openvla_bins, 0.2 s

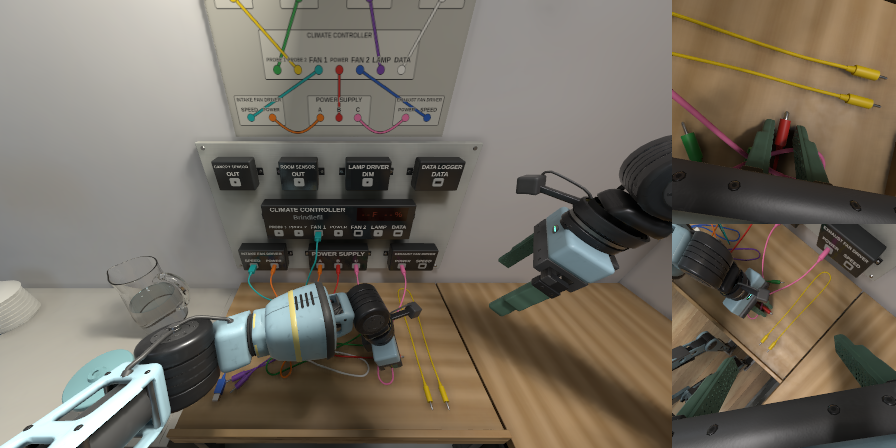R 272 91 359, -29 65 70, 60 -45 67, 110. L 141 318 541, 40 75 53, 4 56 -83, 22. Base. Head 0 34. Camera 580, 0 -83 -55

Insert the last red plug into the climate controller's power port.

128 128 128 128 128 128 254 126 130 129 128 128 128 52 128 128 128 128 128
